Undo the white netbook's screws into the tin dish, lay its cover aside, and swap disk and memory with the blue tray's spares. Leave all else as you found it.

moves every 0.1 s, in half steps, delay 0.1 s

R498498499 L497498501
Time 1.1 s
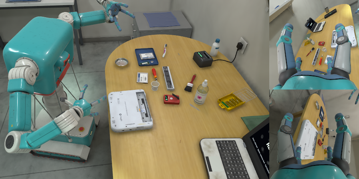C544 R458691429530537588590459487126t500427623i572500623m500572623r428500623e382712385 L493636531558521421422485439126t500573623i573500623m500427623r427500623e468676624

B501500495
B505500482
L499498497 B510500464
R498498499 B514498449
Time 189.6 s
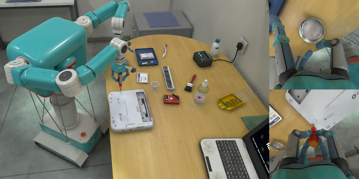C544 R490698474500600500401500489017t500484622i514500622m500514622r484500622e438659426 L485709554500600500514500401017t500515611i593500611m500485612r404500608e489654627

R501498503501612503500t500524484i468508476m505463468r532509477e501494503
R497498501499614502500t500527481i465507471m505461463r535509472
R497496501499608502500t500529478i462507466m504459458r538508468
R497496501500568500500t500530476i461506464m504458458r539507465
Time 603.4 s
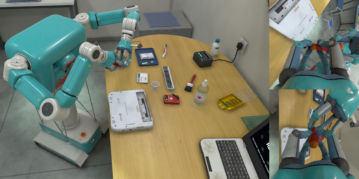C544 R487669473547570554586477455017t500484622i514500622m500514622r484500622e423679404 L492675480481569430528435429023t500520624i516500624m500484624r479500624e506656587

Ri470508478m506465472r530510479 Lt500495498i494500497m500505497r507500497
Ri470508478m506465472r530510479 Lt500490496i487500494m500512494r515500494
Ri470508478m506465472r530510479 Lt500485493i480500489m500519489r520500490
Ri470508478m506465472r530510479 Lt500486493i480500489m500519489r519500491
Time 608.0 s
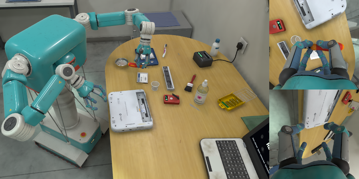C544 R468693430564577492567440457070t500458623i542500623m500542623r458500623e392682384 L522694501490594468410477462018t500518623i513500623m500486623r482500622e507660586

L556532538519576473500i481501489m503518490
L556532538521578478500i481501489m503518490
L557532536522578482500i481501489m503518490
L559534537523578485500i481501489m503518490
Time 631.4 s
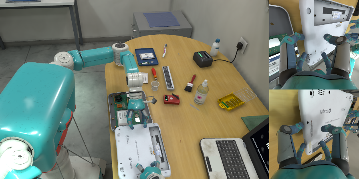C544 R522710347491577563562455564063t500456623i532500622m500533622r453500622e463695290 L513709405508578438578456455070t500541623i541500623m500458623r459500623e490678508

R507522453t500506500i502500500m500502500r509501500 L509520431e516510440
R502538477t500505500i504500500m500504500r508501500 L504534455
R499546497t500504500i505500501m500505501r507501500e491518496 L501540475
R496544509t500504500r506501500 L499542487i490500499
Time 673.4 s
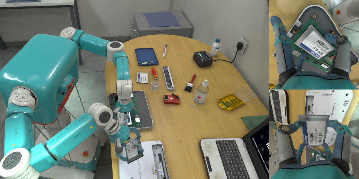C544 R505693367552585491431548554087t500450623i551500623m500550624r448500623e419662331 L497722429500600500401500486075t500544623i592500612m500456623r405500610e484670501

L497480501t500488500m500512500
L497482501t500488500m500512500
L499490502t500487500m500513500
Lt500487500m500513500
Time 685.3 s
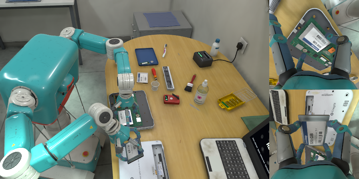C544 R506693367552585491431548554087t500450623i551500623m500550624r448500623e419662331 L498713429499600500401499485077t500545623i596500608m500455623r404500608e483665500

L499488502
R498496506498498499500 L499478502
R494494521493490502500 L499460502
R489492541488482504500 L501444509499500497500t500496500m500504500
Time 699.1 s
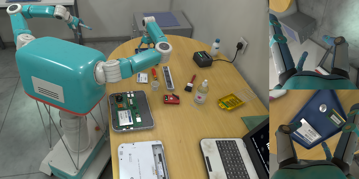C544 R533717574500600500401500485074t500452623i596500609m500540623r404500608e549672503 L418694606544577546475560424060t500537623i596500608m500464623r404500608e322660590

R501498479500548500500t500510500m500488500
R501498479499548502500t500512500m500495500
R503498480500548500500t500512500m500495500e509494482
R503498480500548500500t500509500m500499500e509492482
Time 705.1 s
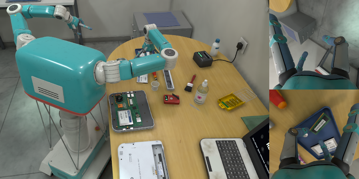C544 R535723560500600500466500594038t500474623i596500608m500526623r407500611e555674491 L418694606544577546475560424060t500537623i596500608m500464623r404500608e322660590

R472510483500478500500
R488516493500490500500
R496518499
R498516499
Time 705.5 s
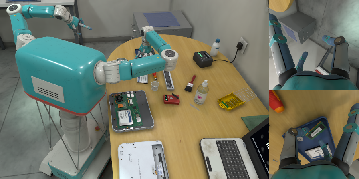C544 R530725557500600500453500588038t500474623i596500608m500526623r407500611e555675490 L418694606544577546475560424060t500537623i596500608m500464623r404500608e322660590

R499508497
hold
hold
Rt500505500m500497500
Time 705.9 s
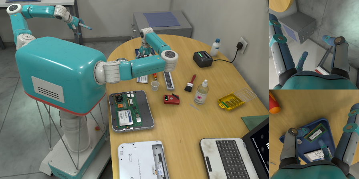C544 R530728557500600499453501588038t500474623i596500608m500526623r407500611e555676490 L418694606544577546475560424060t500537623i596500608m500464623r404500608e322660590

Rm500496500
Rt500505500
Rt500505500m500496500
Rt500505500m500496500
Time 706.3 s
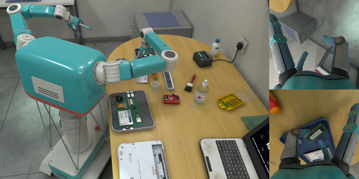C544 R530728557500600499453501588030t500479623i596500608m500523623r407500611e555676490 L418694606544577546475560424060t500537623i596500608m500464623r404500608e322660590

Rt500505500m500496500
Rt500505500m500496500
Rt500502500m500499500
Rt500505498i499500501m500494498r498500498
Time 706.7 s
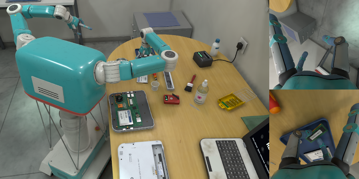C544 R530728557500600499453500588022t500484624i596500608m500520623r407500611e555676490 L418694606544577546475560424060t500537623i596500608m500464623r404500608e322660590

Rt500508496i496500504m500489495r500500499
Rt500509496i495500504m500488495r503500502
Rt500508496i495500504m500488495r504500503
Ri495500504m500487494r503500503
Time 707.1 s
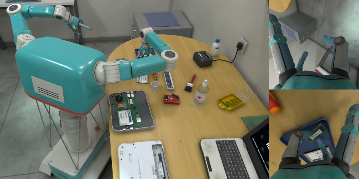C544 R530728557500600499453500588017t500487623i594500611m500517623r409500613e555676490 L418694606544577546475560424060t500537623i596500608m500464623r404500608e322660590

Ri495500504r502500501
Ri494500504r501500501
Ri494500504r502500501
Ri494500504r504500502
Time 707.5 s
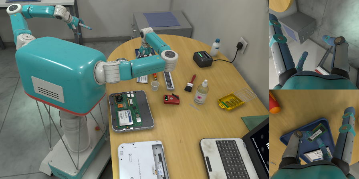C544 R530728557500600499453500588017t500487623i588500616m500517623r414500617e555676490 L418694606544577546475560424060t500537623i596500608m500464623r404500608e322660590

Ri494500503r503500502
R501494498r504500502
R501488498
R500480500i496500502
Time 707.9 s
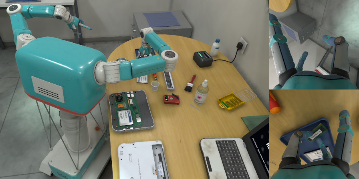C544 R530728557500600499453501588017t500487623i580500620m500517623r417500619e555676490 L418694606544577546475560424060t500537623i596500608m500464623r404500608e322660590

R498478499i496500502r503500501
R499474497
R499470497r503500502
R498466499
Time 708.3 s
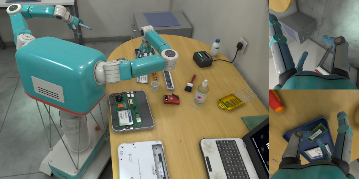C544 R530724557500600499453501588017t500487623i576500621m500517623r422500621e555674490 L418694606544577546475560424060t500537623i596500608m500464623r404500608e322660590

R500468500
R501478498
Rr499500499
hold
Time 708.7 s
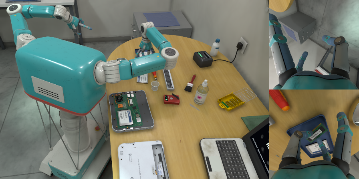C544 R530718557500600499453500588017t500487623i576500622m500517623r423500622e555672490 L418694606544577546475560424060t500537623i596500608m500464623r404500608e322660590

R498498499
Rr501500500 Lr500500501
Lt500505502i497500503m500494502r503500503
Lt500517503i489500508m500483503r511500508
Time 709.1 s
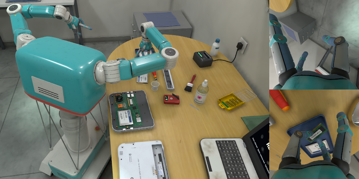C544 R530718557500600499453500588017t500487623i576500622m500517623r423500621e555672490 L418694606544577546475560424060t500537623i596500608m500464623r404500608e322660590

Lt500525502i482500512m500472501r518500512
Lt500528499i480500512m500470499r520500512
Lm500479497
Lt500511497
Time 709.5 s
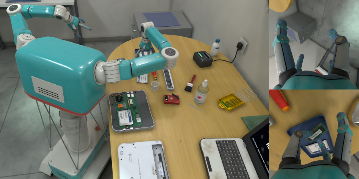C544 R530718557500600499453500588017t500487623i576500622m500517623r424500622e555672490 L418694606544577546475560424110t500561626i581500619m500438626r419500619e322660590

Lt500505498
hold
L498498499498498499500t500496499i495500500m500504499r505500500
R501490498 L498498499494490493500t500488500i487500500m500512500r513500500
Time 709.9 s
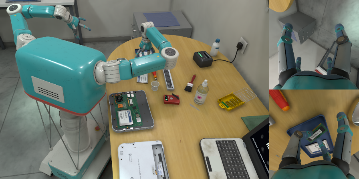C544 R530718557500600499453500588017t500487623i576500622m500517623r424500622e555672490 L418694606544577546475560424126t500573623i574500623m500428623r427500623e322660590

R501482498 L501496498490480488500t500488500m500512500
R499468497503500499500 L501496498487476484500t500490500i489500500m500512500r511500500
R499454497503502499500 L499498497484474485500t500494500i489500500m500511500r511500500
R503442493510512495500e503470486 L498498499484474485500t500495500i489500500m500512500r511500500
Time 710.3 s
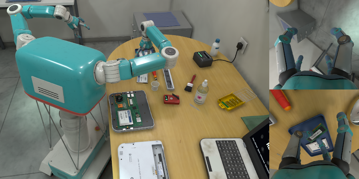C544 R530715557500600500453500588017t500487623i576500622m500517623r424500622e555671490 L418694606545577546489556418106t500560623i560500623m500441623r440500623e322661590

R509438486518522492500e508466467 L498498499486474486500t500495500i489500500m500512500r511500500
R514444480524530492500e509466452 L499496497487474484500t500494500i489500500m500512500r511500500
R514450480528536493500e510470446 L499496497487474484500t500493500i489500500m500512500r511500500
R515454478530536494500e508476445 L499498497484476485500t500492500i488500500m500506500r511500500
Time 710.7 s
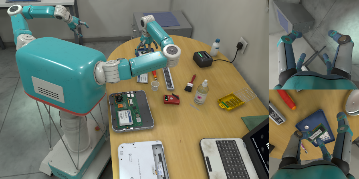C544 R532703555505599512466491594017t500487623i576500622m500517623r424500622e557664484 L417694606544577546512546412085t500553623i547500623m500455623r453500623e323662590

R516456480530534494500 L501498498484476485500t500491500i495500500m500505500r505500500
R513458482529532496500 L501496498487474484500t500491500i495500500m500504500r505500500
R511464483526528499500 L499498497487474484500t500493500i499500500m500501500r501500500
R509474488517518500500 L498498499486474486500t500491498i483500496m500515496r516500496
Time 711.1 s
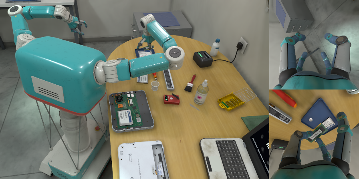C544 R535694552514594531490470595017t500487623i576500622m500517623r424500622e559659472 L418694606544577546533534412067t500542623i538500624m500462623r462500624e323663590

R505482491511512500500 L500496500486476486500t500497500i498500500m500501500r502500500
L500496500491486490500t500492499i490500498m500510498r510500498
Lt500500501i506500501m500495501r494500501
hold
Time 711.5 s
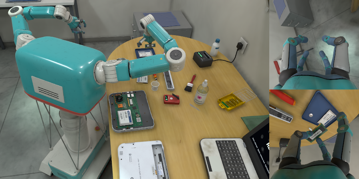C544 R537690550517591538500462592017t500487623i576500622m500517623r424500622e559657467 L418694606545577546549522416053t500535623i531500623m500469622r469500622e323664591

Lm500494501r494500501
Lt500501500
R500496500501500498500 L499498497
B500500499
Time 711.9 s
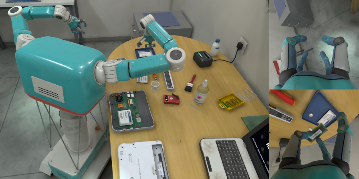C544 R537690550517591538500462592017t500487623i576500622m500517623r424500622e559657467 L418694606545577546550522416057t500536623i535500623m500465623r465500623e323664591

B499500493
B498500484
R500496496 B496500475
R500496494 L501496498 B495499468
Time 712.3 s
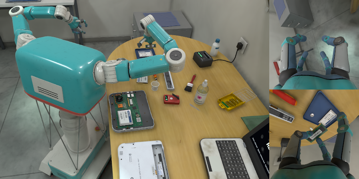C544 R538690548519591537501462592017t500487623i576500622m500517623r424500622e558657464 L420694605545577545548522415058t500536623i535500623m500465623r465500623e325664592

L501496498 B494498462
B493497454
L501498498 B491496446
B491494440
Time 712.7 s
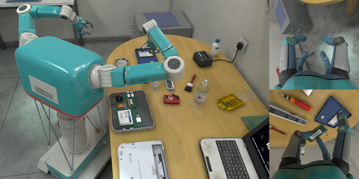C544 R543690531523591535511461592017t500487623i576500622m500517623r424500622e553657446 L431694602550577540538522410058t500536623i535500623m500465623r465500623e336664599

R501498498 B490493433
L502498501 B489491424
B488489416
L503498499 B488488408
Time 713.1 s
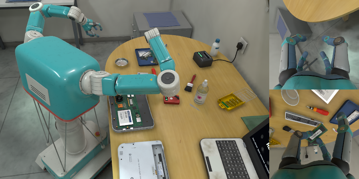C544 R546690507528591531526461589017t500487623i576500622m500517623r424500622e543657420 L448694594556577531523522405058t500536623i535500623m500465623r465500623e353664607

R501498498 B487486401
B486484398
B486481396
B486479391
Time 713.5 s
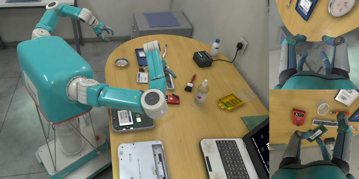C544 R546690474534591525544461581017t500487623i576500622m500517623r424500622e524657390 L469694581561577519502522402058t500536623i535500623m500465623r465500623e379664614

L503498499 B486477392
B486474395
B486471399
B486469401
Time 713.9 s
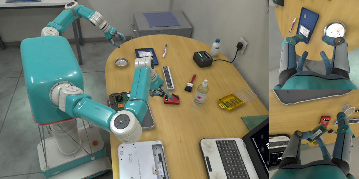C544 R538690439539591516563461568017t500487623i576500622m500517623r424500622e496657363 L489694561564577503479522405058t500536623i535500623m500465623r465500623e410664615

B486467405
B486464409
B487462416
B488459422
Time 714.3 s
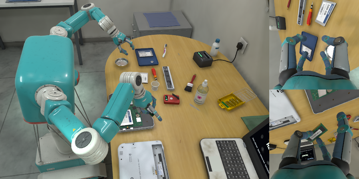C544 R525690411542591507576461553017t500487623i576500622m500517623r424500622e468657345 L503694540563577489459522412058t500536623i535500623m500465623r465500623e437665610

B489457430
B490455440
B492453443
L496496500 B494452446
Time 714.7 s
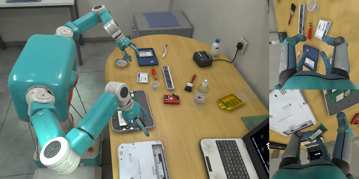C544 R513690394542591501582462542017t500487623i576500622m500517623r424500622e447657338 L509694526561577481447522418058t500536623i535500623m500465623r465500623e454664604

B497451456
R501498503 B500450465
hold
R502498501
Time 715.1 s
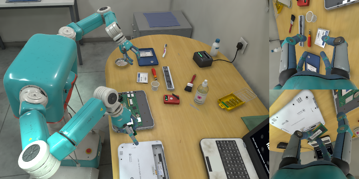C544 R503690385542591497586461534017t500487623i576500622m500517623r424500622e433657334 L511694516559577475440522423058t500536623i535500623m500465623r465500623e464664599

L499498504
hold
hold
hold
